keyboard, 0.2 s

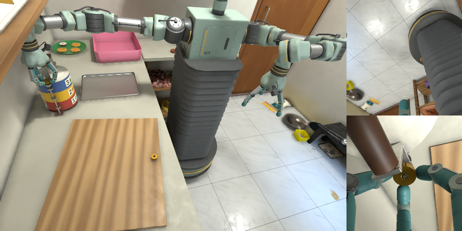R -503 523 699, 0 100 1, 81 0 -58, 25, tips 0 -24 147, 21 13 146, -11 6 143. L 438 495 640, 0 100 0, -98 0 -18, 142, tips 0 82 147, 71 -41 147, -71 -41 147. Base. Camera 732, 7 69 72, 99 -10 0

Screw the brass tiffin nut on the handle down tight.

R> d4 w1 q23 l1 z6 thumb 0 -1 0 index 1 1 0 middle -1 1 0
